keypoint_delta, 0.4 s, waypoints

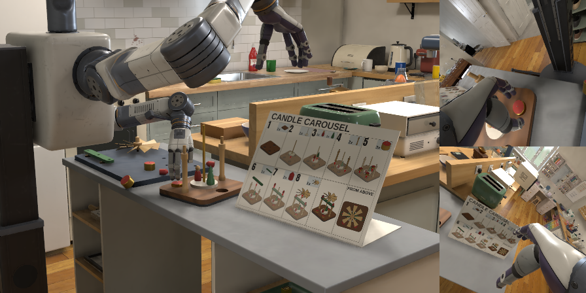R 137 128 1395, 0 100 0, 80 0 60, 96, tips 15 -12 123, 21 106 124, 4 106 125, -13 107 122, -28 104 102. L -136 501 1778, 1 100 -1, 0 1 100, 53, tips 15 -12 124, 24 -80 125, 6 -80 125, -10 -40 66, -21 -39 59. Base. Camera 563, 0 23 97, 100 0 0

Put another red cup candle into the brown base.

R500500500 L416474615469499490530499514t500499500i500499501m500500500r500500500l500500500 B500500500
